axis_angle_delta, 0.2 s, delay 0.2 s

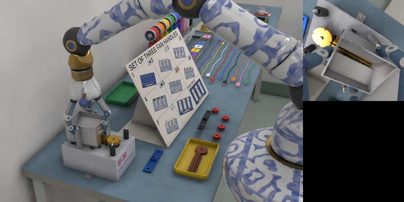R 632 33 136, -5 -1 -100, 100 0 -5, 85, tips 0 -47 146, 45 27 147, -45 27 147. Base. Camera 122 797 714, 33 -81 -49, -92 -38 0

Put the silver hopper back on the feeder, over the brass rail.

position: 0.2 0.0 -0.5; rotation: 0.08 -1.00 -0.01 0.7; gripper: 7.0; thumb: 0.0 0.6 -0.1; index: -2.7 -0.6 -0.5; middle: 2.7 -0.7 -0.5
